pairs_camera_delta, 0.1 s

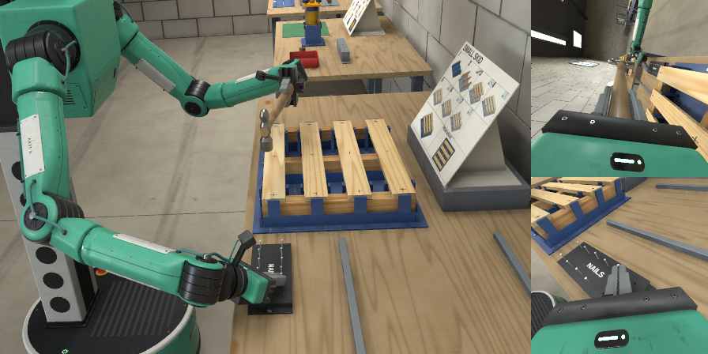R 25 210 1163, 67 12 73, 69 28 -67, 1. L 50 -216 1524, -17 45 -88, 6 89 45, 32. Base. Camera 749, -6 -89 -45

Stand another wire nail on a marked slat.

R: position x=-1 y=-20 z=-9 rotation rx=+0.0 ry=+0.0 rz=-0.1 grip=+1 | L: position x=+0 y=-1 z=-1 rotation rx=-1.5 ry=-0.1 rz=+0.3 grip=-32 | base forward=+0 left=+0 turn_left=+0.0
